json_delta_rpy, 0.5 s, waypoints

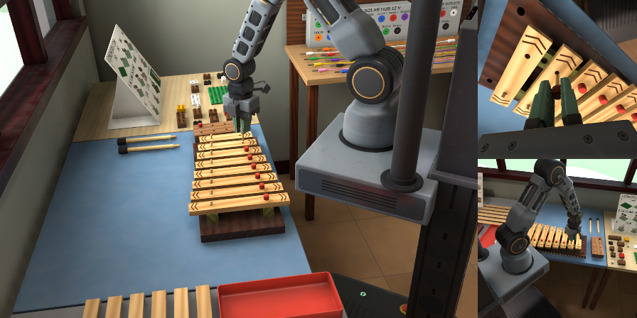R 449 -21 124, 0 0 -100, -100 10 0, 12. Base. Camera -232 1101 805, 45 -73 -52, -86 -50 -5

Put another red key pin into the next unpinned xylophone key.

{"arm": {"position": {"x": -0.1, "y": 0.0, "z": -18.3}, "rotation": {"roll": -0.2, "pitch": 0.5, "yaw": 0.0}, "grip": 0.00}}
